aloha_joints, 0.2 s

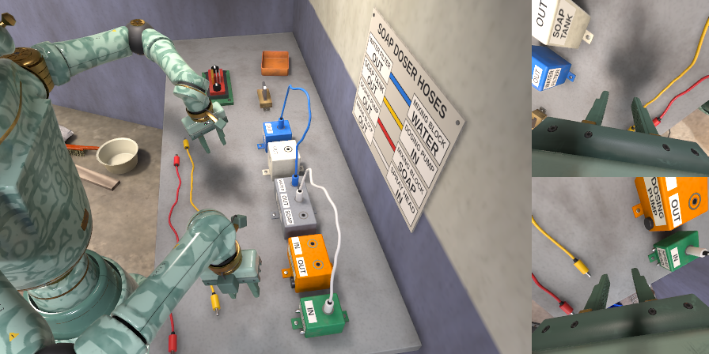R joints 91 52 -88 104 -138 99 -55, 533 -274 948, 23 -6 -97, 95 -20 24, 39. L joints 94 42 -91 109 -139 105 -35, 499 189 953, 18 7 -98, -92 -35 -20, 41. Torso joints 314. Base. Camera 524 -644 1690, 10 68 -73, 99 -15 0
[1.638, 0.727, -1.594, 1.896, -2.421, 1.834, -0.607, 0.37, 1.580, 0.906, -1.534, 1.809, -2.413, 1.722, -0.965, 0.36, 0.314, 0.000, 0.000, 0.000]

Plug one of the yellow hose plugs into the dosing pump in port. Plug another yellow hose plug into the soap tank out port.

[1.747, 0.743, -1.739, 1.960, -2.424, 1.980, -0.756, 0.39, 1.686, 0.804, -1.682, 1.871, -2.497, 1.913, -1.041, 0.36, 0.314, 0.000, 0.000, 0.000]
